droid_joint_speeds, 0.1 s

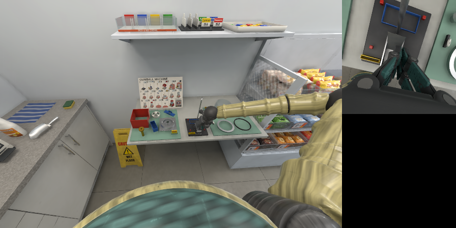R joints 114 68 40 124 60 55 76, 631 -387 74, 33 -5 -94, -19 -98 -1, 2. Torso joints 774. Base. Head -14 44. Camera 130 -21 766, 70 -17 -69, -24 -97 0

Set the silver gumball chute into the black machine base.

[-0.07, -0.03, -0.01, -0.02, -0.08, -0.05, 0.06, 1.00, 0.000, 0.000, 0.000, 0.00, 0.00, 0.00]
